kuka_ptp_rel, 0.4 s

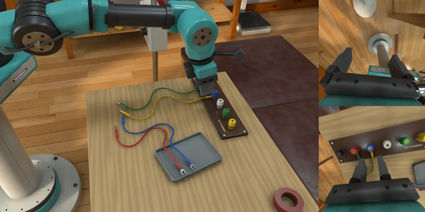R joints -22 80 26 -19 70 1, 858 53 59, 19 9 -98, 42 -91 0, 30. L joints -8 15 131 -31 41 33, 456 270 137, 0 0 -100, 0 -100 0, 94. Camera 876 -585 562, -17 71 -68, 97 23 -1

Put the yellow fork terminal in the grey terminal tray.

R: PTP_REL {A1 0.63, A2 1.39, A3 1.02, A4 -0.27, A5 -2.47, A6 0.18}
R: GRIP(20.0)
